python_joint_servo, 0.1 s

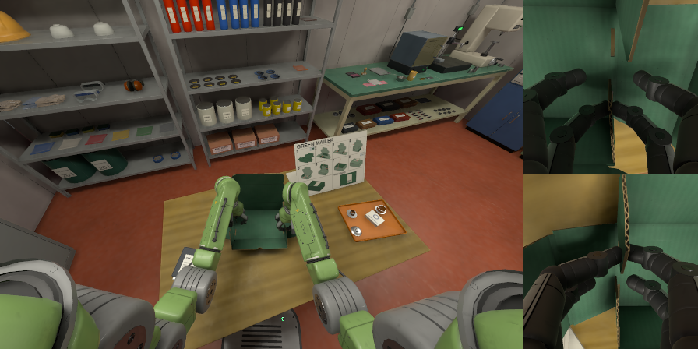R joints -14 -22 63 60 135 126 55, 452 -107 69, 0 0 -100, -7 100 0, 0, tips 18 5 138, 18 18 144, -18 25 146, -18 -25 146. L joints -9 -5 36 74 47 -130 -31, 486 134 52, 2 0 -100, -4 100 0, 44, tips 18 29 145, 18 -32 146, -18 -5 146, -18 6 145. Torso joints 789. Base. Camera 109 2 813, 65 1 -76, 2 -100 0
right.servo_j([-0.240, -0.386, 1.107, 1.045, 2.364, 2.198, 0.968])
right.gripper.move(0.000)
right.move_thumb(0.018, 0.005, 0.138)
right.move_index(0.018, 0.018, 0.144)
right.move_middle(-0.018, 0.025, 0.146)
right.move_ring(-0.018, -0.025, 0.146)
left.servo_j([-0.156, -0.092, 0.628, 1.289, 0.823, -2.276, -0.549])
left.gripper.move(0.044)
left.move_thumb(0.018, 0.029, 0.145)
left.move_index(0.018, -0.032, 0.146)
left.move_middle(-0.018, -0.005, 0.146)
left.move_ring(-0.018, 0.006, 0.145)
torso.move(0.789)
base.move(0.000, 0.000, 0.000)

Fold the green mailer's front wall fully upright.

right.servo_j([-0.230, -0.309, 1.051, 0.995, 2.386, 2.157, 0.983])
right.move_thumb(0.018, 0.022, 0.125)
right.move_index(0.018, -0.007, 0.133)
right.move_ring(-0.018, -0.025, 0.147)
left.servo_j([-0.154, -0.078, 0.615, 1.265, 0.825, -2.275, -0.554])
left.gripper.move(0.045)
left.move_index(0.018, -0.031, 0.146)
left.move_middle(-0.018, 0.039, 0.108)
left.move_ring(-0.018, -0.038, 0.109)
